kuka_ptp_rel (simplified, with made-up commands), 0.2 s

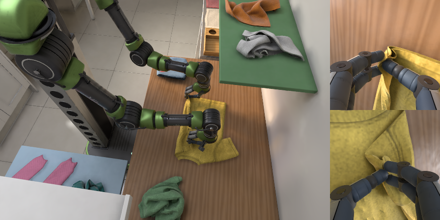R joints -3 24 76 -7 -91 -166, 561 -204 834, -50 4 -87, -84 22 49, 0, tips 0 -4 141, 12 7 144, -12 7 144. L joints -18 22 80 -6 -92 -162, 524 72 833, -49 4 -87, 87 3 -49, 0, tips 0 4 141, 12 -9 145, -12 -7 145. Torso joints 626. Base. Camera 479 -593 1766, -7 51 -86, 99 14 0

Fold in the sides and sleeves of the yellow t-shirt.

R: PTP_REL {A1 0.01, A2 -0.31, A3 0.34, A4 0.00, A5 -0.04, A6 -0.01}
R: SET_index({index_x 0.0, index_y 0.8, index_z 1.2})
R: SET_middle({middle_x 0.0, middle_y 0.9, middle_z 1.1})
L: PTP_REL {A1 -0.01, A2 -0.54, A3 0.73, A4 0.00, A5 -0.19, A6 -0.01}
L: SET_thumb({thumb_x 0.0, thumb_y 2.8, thumb_z 2.0})
L: SET_index({index_x 0.0, index_y -0.5, index_z 1.5})
L: SET_middle({middle_x 0.0, middle_y -1.9, middle_z 0.5})
